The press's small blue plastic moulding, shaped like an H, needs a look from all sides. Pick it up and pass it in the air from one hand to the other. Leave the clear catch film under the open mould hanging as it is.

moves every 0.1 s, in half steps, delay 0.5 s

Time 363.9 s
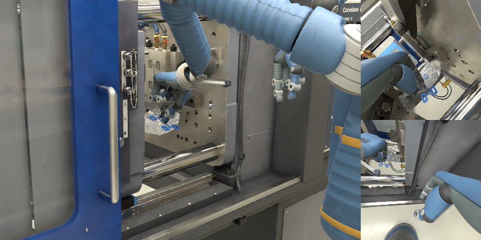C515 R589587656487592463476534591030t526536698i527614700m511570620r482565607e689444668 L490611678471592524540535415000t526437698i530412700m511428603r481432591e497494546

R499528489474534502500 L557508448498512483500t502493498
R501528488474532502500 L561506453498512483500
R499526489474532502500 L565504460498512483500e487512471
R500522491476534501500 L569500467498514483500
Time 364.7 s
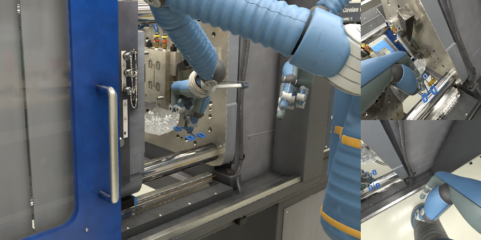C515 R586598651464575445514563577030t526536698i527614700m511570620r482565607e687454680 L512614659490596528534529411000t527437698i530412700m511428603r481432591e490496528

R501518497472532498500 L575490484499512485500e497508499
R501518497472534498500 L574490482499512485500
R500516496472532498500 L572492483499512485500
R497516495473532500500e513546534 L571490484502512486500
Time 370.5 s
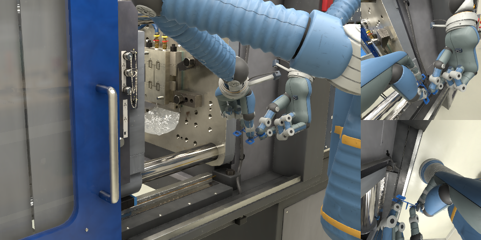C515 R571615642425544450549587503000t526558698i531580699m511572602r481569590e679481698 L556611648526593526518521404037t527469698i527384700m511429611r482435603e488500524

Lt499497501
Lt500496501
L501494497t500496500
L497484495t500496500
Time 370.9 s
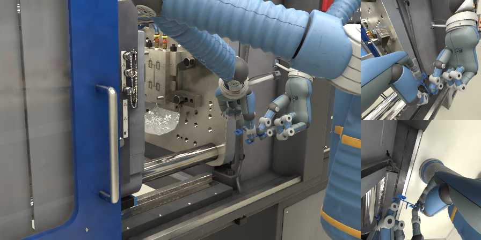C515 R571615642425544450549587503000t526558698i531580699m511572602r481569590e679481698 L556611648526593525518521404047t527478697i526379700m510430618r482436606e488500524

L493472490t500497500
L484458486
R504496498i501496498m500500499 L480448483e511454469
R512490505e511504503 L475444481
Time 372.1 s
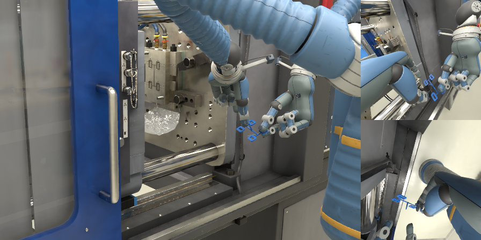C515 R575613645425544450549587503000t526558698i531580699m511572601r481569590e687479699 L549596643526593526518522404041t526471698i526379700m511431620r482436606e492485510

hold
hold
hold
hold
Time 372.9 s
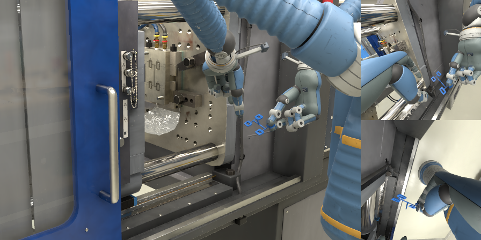C515 R580610648425544450549587503000t527558698i531580699m511572601r481569590e694479700 L545591642526593525518521404041t526471698i526379700m511431620r482436606e495478507

hold
hold
hold
R501498497
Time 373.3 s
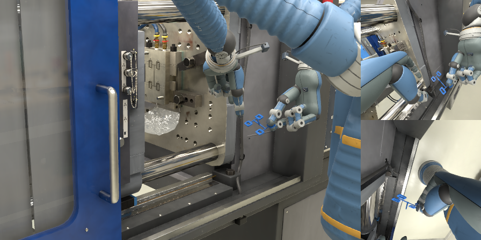C515 R581610648425544450549587503000t527558698i531580699m511572601r481569590e695479700 L545591642526593525518521404041t526471698i526379700m511431620r482436606e495478507

hold
hold
hold
hold
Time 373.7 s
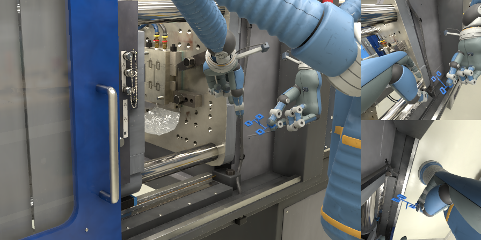C515 R581610648425544450549587503000t527558698i531580699m511572601r481569590e695479700 L545591642526593525518521404041t526471698i526379700m511431620r482436606e495478507

hold
hold
hold
hold
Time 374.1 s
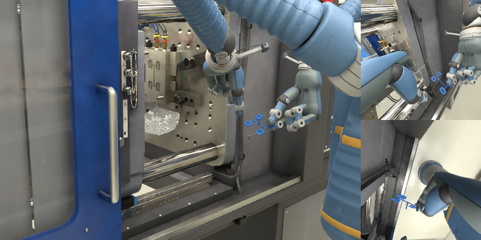C515 R581610648425544450549587503000t527558698i531580699m511572601r481569590e695479700 L545591642526593525518521404041t526471698i526379700m511431620r482436606e495478507

done
